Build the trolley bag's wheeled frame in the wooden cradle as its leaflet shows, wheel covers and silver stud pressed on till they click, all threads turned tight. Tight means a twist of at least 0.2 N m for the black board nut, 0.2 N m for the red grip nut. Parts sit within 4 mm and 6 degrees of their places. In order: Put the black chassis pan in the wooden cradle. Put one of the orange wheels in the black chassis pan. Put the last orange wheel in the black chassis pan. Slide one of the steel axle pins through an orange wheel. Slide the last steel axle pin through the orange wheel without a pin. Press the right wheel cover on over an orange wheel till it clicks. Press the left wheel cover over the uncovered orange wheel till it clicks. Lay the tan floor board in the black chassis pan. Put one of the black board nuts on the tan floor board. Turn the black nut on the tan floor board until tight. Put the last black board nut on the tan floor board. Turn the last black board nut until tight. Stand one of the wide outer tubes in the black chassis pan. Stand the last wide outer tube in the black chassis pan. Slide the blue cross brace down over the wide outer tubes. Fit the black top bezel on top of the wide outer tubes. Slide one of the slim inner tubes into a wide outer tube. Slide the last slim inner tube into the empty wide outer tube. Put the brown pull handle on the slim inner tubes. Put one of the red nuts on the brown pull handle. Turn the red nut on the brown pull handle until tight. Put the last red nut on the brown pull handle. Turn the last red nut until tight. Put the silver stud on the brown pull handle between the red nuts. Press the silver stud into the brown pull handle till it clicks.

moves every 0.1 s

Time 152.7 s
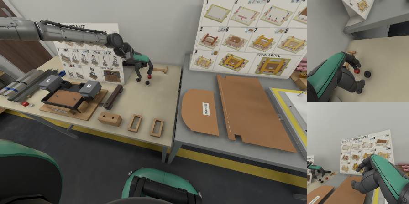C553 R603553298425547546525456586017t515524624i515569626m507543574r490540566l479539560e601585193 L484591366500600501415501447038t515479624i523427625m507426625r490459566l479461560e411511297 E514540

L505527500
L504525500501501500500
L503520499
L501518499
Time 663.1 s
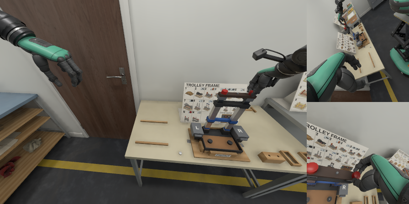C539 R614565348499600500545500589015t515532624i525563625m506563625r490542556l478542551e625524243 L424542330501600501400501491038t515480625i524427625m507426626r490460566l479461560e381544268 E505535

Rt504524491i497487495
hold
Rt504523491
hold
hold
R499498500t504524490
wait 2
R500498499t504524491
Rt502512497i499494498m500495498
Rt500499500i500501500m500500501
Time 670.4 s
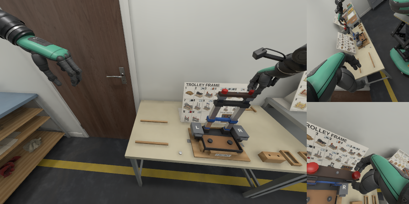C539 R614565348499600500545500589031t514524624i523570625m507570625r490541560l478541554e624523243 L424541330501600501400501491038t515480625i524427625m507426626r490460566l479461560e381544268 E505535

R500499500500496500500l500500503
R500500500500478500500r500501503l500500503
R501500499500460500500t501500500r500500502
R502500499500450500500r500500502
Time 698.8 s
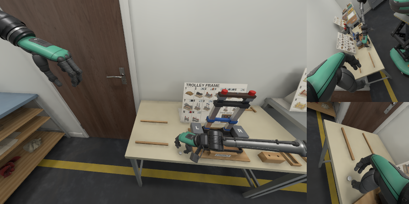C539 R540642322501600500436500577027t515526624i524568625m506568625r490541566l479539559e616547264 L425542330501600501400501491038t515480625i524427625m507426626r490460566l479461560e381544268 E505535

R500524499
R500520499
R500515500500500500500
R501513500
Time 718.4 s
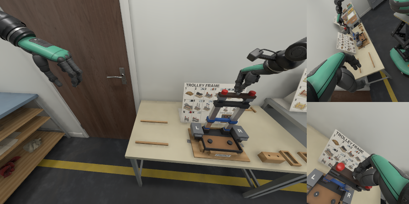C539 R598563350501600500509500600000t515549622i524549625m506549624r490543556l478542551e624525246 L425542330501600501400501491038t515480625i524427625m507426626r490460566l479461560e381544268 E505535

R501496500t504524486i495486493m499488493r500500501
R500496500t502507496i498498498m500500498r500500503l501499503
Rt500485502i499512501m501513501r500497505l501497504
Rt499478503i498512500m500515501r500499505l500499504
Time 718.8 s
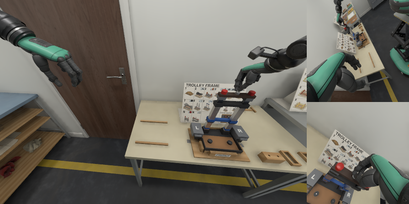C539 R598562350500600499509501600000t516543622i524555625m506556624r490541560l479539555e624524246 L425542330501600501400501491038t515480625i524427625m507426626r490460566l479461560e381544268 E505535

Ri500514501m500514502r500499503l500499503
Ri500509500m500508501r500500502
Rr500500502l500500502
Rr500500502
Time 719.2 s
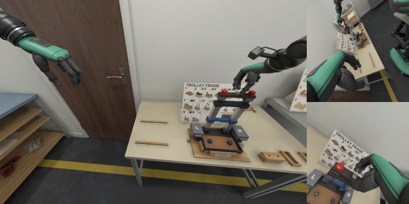C539 R598563350501600499509501600025t515527625i524566625m506567625r490541564l478539558e624524246 L425542330501600501400501491038t515480625i524427625m507426626r490460566l479461560e381544268 E505535

Rr500500502l501500502
Rr500500502l501500502
R501503500r500500502
R501508500
R501510499t500507499i500496500m500495500
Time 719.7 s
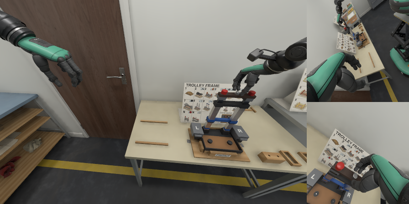C539 R599565350501600499509501600025t515527625i524566625m506567625r490541566l479539560e624525246 L424542330501600501400501491038t515480625i524427625m507426626r490460566l479461560e381544268 E505535

R501506499i500491500m500490500
Rt500506500i500496501m500495500
Rt500504500i499495500m500495500
Rt501506498i499497499m500497498
Rt502519492i498490496m499490495r500500497l500500498
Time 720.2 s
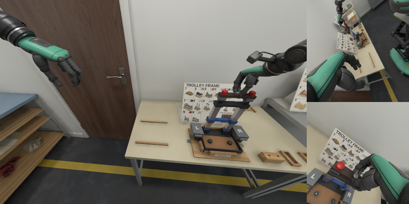C539 R599565350501600499509501600012t515533625i524560626m506560626r490541566l479539560e624526245 L424542330501600501400501491038t515480625i524427625m507426626r490460566l479461560e381544268 E505535

Rt504531486i497485494m499485492
Rt504529487i497485494r500500497l501500497
Rt504529487i497483493m500485493r500500497
Rl501500498
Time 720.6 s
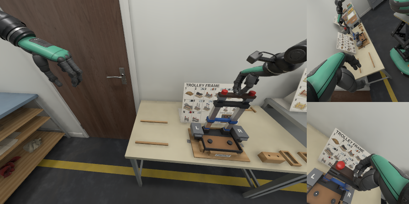C539 R599565350501600499509501600008t515536623i524559625m506558625r490540562l479539557e624525245 L424542330501600501400501491038t515480625i524427625m507426626r490460566l479461560e381544268 E505535

Rt503526488i497484493r500500497l500500498
Rt502524489i497485494m499486493r500500497l500500498
Rt502521491i497486495m499487494l500500498
Rt502520492i497487495m499488494r500501497l500501498
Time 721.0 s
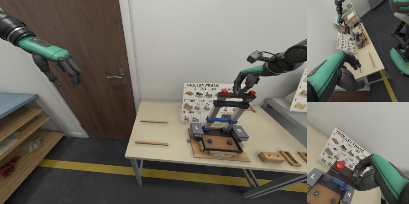C539 R599565350501600499509501600007t515537623i525559625m507558625r491540559l479540554e624525245 L424542330501600501400501491038t515480625i524427625m507426626r490460566l479461560e381544268 E505535

Rt502519493i497488495l500501498
Rt501517494m499489495
R500498501i497489496m499490495r499501499l500501499
R500496501i497490496l500501499
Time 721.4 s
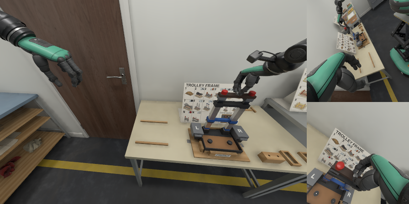C539 R599565350501600499509501600007t515536623i524558625m506558625r490542557l479541552e624525245 L424542330501600501400501491038t515480625i524427625m507426626r490460566l479461560e381544268 E505535

Rt502517494i498491497m499491496r499501499
R499497500t501509497i499494498m500494497
Rt501501499i499498499m500497498r500501501l500500501
Rt501498501i499499500m500497498r500500503l501499502
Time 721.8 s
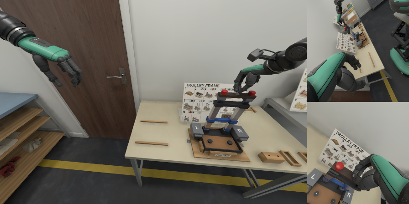C539 R599564350500600499509501600002t515540622i523556624m506557625r490542557l478541552e624525246 L424542330501600501400501491038t515480625i524427625m507426626r490460566l479461560e381544268 E505535

Rt501500500l501499502
Rt501502500i500499500m500498499
Rt501503499m500498499
Rt500499500i500502500m500501499r500499501l500500501
Rt500492501i501508501m500507500r500500503l501499504
R500499500t500487502i501512501m500511501r500499506l500499503
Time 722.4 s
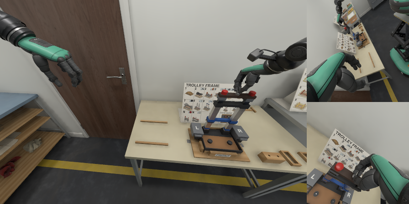C539 R599564350501600499509501600006t515538623i523558625m506559624r490541560l479540555e624525246 L424542330501600501400501491038t515480625i524427625m507426626r490460566l479461560e381544268 E505535

Rt500487502r500499505
Rt500490501l500500502
Rt500497500r500500502
Rr500500501
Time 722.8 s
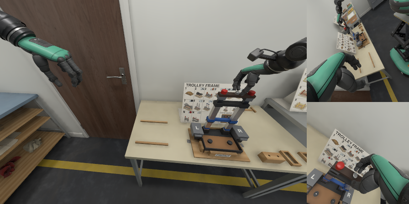C539 R599564350501600499509501600028t515525624i524567625m506568625r490540566l478539558e624525246 L424542330501600501400501491038t515480625i524427625m507426626r490460566l479461560e381544268 E505535

Rt500501500l500500501
hold
hold
Rl501500501
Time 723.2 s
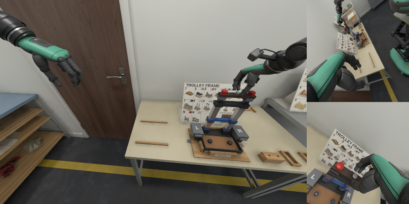C539 R599564350501600499509501600027t515526624i524567625m506568625r490541566l478539559e624525246 L424542330501600501400501491038t515480625i524427625m507426626r490460566l479461560e381544268 E505535

hold
R500501499501500499500
R500504499503500499500
R500505499505501499500
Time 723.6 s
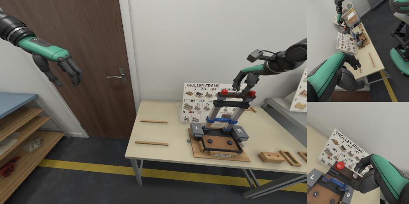C539 R599564350502600501509499600027t515526624i524567625m506568625r490540566l479539560e624526245 L425542330501600501400501491038t515480625i524427625m507426626r490460566l479461560e381544268 E505535

R500505499505501500500
R500504498504500500500
R500502499
hold
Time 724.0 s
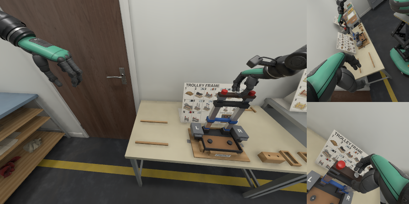C539 R599566350502600506510493599027t515526624i524567625m506568625r490540566l479539560e625527242 L424542330501600501400501491038t515480625i524427625m507426626r490460566l479461560e381544268 E505535

hold
Rt500505500i500495500m500495500
Rt500510500i500490500
Rt500505500i500495500m500495500
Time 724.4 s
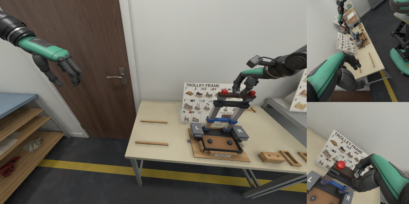C539 R599566350502600506510493599015t515532624i524561626m506563625r490540566l479539560e626527242 L425542330501600501400501491038t515480625i524427625m507426626r490460566l479461560e381544268 E505535

Rt500504500i500495500m500495500
Rt500500499i500499500m500499500
Rt501510497i499494498m500496498r500500498l500500499
Rt502516495i498492497m500494497r500500497l500500497
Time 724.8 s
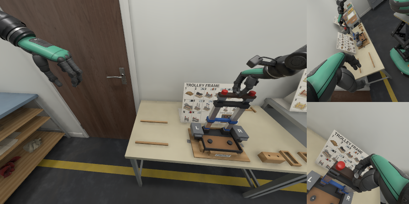C539 R599566350502600506510494599011t515534624i524559625m506560625r490540565l479539559e625527242 L424542330501600501400501491038t515480625i524427625m507426626r490460566l479461560e381544268 E505535

Rt502517494i498492497m500493497r500500497
Rt502518493i498491496m499492496r500500497l501500497
Rt501516495i498491497m499493497r500500497
Rt502516494r500500497l501501498
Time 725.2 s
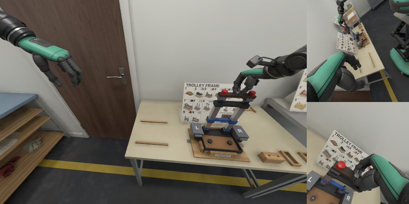C539 R599566350502600506510494599010t515535623i524559625m506560625r490540561l479540555e625527242 L424542330501600501400501491038t515480625i524427625m507426626r490460566l479461560e381544268 E505535

Rt502518493i498490496m500492496r500500497l500500498
hold
Rr500501497l500500498
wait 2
Rt502519493i498489496m500491496r500501499l500501499
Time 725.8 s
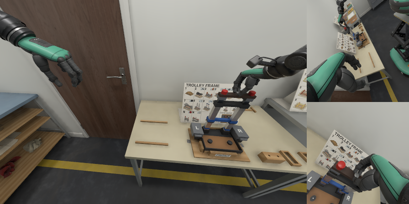C539 R599566350502600506510494599009t515535623i524559625m506560624r490542557l478541552e625527242 L424542330501600501400501491038t515480625i524427625m507426626r490460566l479461560e381544268 E505535

Ri498488496
R501499499t503520492r499501499l500501499
Rt502519493i498489496r499501499l500501499
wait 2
R500497500
R500494500t503520492
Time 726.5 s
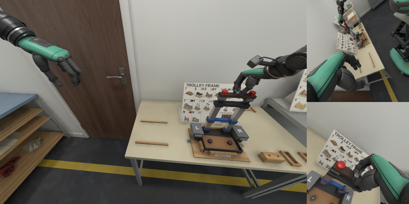C539 R599566350502600506510494599009t515535623i524559625m506560624r490542556l478542551e626527242 L424542330501600501400501491038t515480625i524427625m507426626r490460566l479461560e381544268 E505535

hold
hold
hold
R499501499
R499504499
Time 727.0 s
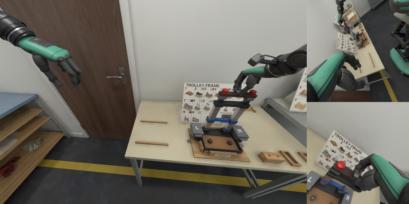C539 R599565350502600506510493599009t515535623i524559625m506560624r490542556l478542551e625527242 L424542330501600501400501491038t515480625i524427625m507426626r490460566l479461560e381544268 E505535

R500504500
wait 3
Rt501510497i499494498m500495498
Rt499500500i500499500m500499500
Rt500499500i500501500m500501500
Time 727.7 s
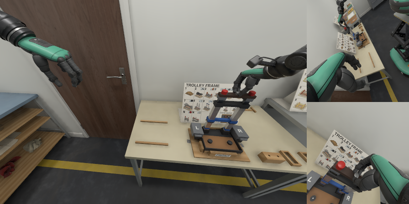C539 R599566350502600506510493599011t515534624i524559625m507560625r490542556l478542551e626527242 L425542330501600501400501491038t515480625i524427625m507426626r490460566l479461560e381544268 E505535

Rt500499500i500502500m500502500
Rt500499500i500502500m500502500
Rt500498500i500503500m500503500
Rt500492500i500508500m500507500r500500503l501498502
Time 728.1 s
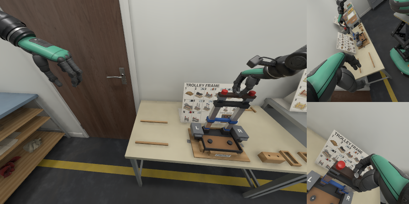C539 R599566350502600506510493599015t515532624i524562625m507563625r490542556l478542551e626527242 L424542330501600501400501491038t515480625i524427625m507426626r490460566l479461560e381544268 E505535

Rr500499504l500499503
Ri499505500r501497504l501498506
Rr500499505l500500504
R500497499r500499505l500500502
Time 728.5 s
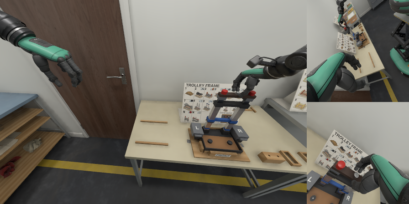C539 R599566350502600506510493599029t515525624i524569625m507569625r490540561l478540556e626527242 L424542330501600501400501491038t515480625i524427625m507426626r490460566l479461560e381544268 E505535

R500492499r500501503l500500502
R500487499r500500502e499493499
R500485499r500500502
R500482499l501500501
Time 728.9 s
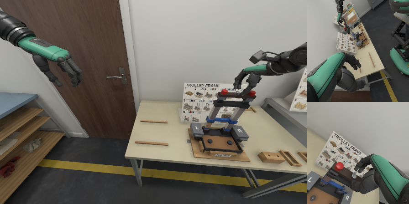C539 R599562350502600507510493599030t515525624i523570625m507569625r490540565l478540558e625526242 L424542330501600501400501491038t515480625i524427625m507426626r490460566l479461560e381544268 E505535

R500481499
R500484500
R500492500l500499501
hold
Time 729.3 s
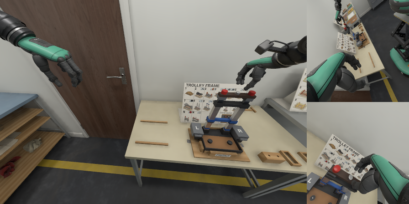C539 R599556350502600506510493599030t515525624i523570625m507569625r490540566l479539559e625524243 L425542330501600501400501491038t515480625i524427625m507426626r490460566l479461560e381544268 E505535

hold
R500487500t500496500i500503500m500503500
R500474500t500490500i500509500m500509500
R499462500t500485500i500514500m500514500
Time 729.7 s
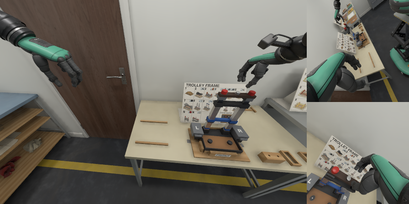C539 R599551350502600507510493599037t515521624i523573625m507573625r490540566l479539560e624523243 L424542330501600501400501491038t515480625i524427625m507426626r490460566l479461560e381544268 E505535

R499460499
R500463500
R500472500
R500485500
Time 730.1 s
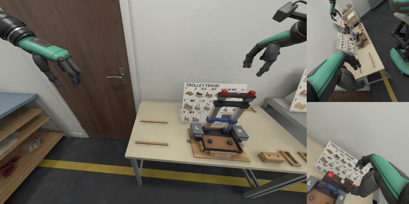C539 R599537350501600506510493599059t515510624i523584625m507584625r490540566l479539560e623519246 L425542330501600501400501491038t515480625i524427625m507426626r490460566l479461560e381544268 E505535

hold
hold
hold
hold
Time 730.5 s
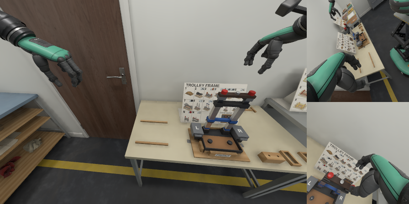C539 R599536350501600506510494599060t515509624i523584625m507584625r490540566l479539560e622518246 L424542330501600501400501491038t515480625i524427625m507426626r490460566l479461560e381544268 E505535

hold
hold
hold
hold
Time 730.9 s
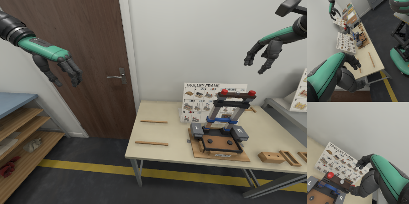C539 R599536350501600506510494599060t515509624i523584625m507584625r490540566l479539560e622518246 L424542330501600501400501491038t515480625i524427625m507426626r490460566l479461560e381544268 E505535

hold
R500500500
done
